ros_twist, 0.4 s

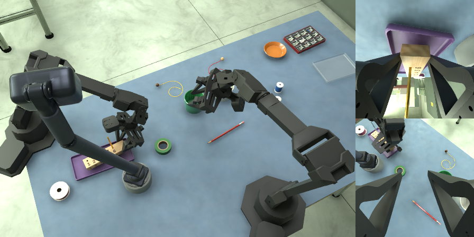R 239 -124 1055, -2 65 -76, 100 5 2, 44. L 90 102 857, -45 33 -83, -65 -76 5, 39. Camera -369 -300 1921, 51 19 -84, 33 -94 -2

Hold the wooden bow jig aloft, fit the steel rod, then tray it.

right_twist: {linear: {x: 0.000, y: 0.000, z: 0.000}, angular: {x: 0.00, y: 0.00, z: 0.00}}
right_gripper: {position: 0.044}
left_twist: {linear: {x: -0.003, y: 0.001, z: -0.023}, angular: {x: -0.01, y: 0.02, z: 0.00}}
left_gripper: {position: 0.035}
